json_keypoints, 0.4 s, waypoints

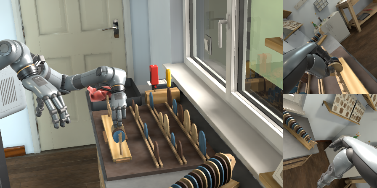R 605 -134 1208, 0 0 -100, 100 0 0, 96, tips 17 -13 122, 29 106 123, 6 107 125, -18 107 121. L 417 369 947, 10 -12 -99, -69 71 -15, 0, tips 16 -39 123, 24 -55 124, 6 -54 124, -13 -42 56. Base. Camera 1608 -946 1727, -58 73 -34, 79 61 -5
{"right": {"points": [605.0, -134.5, 1328.4, 546.9, -134.5, 1208.4, 662.9, -134.4, 1208.4], "thumb": [16.8, -12.7, 121.9], "index": [29.1, 106.0, 123.5], "middle": [5.6, 107.0, 124.6], "ring": [-18.0, 106.8, 121.1]}, "left": {"points": [405.7, 383.0, 1066.0, 410.6, 376.1, 945.8, 424.4, 361.9, 948.9], "thumb": [16.5, -38.6, 122.7], "index": [24.2, -54.9, 124.4], "middle": [5.6, -53.9, 123.9], "ring": [-13.5, -42.1, 56.2]}, "base": [0.0, 0.0, 0.000]}

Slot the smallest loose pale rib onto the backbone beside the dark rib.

{"right": {"points": [604.9, -134.5, 1328.6, 546.8, -134.5, 1208.7, 662.8, -134.4, 1208.6]}, "left": {"points": [405.0, 382.3, 1062.9, 410.0, 375.6, 942.8, 423.8, 361.4, 945.8], "thumb": [18.5, -57.6, 115.7], "index": [23.2, -44.9, 120.4], "middle": [5.6, -44.9, 119.9], "ring": [-13.3, -41.8, 56.9]}}
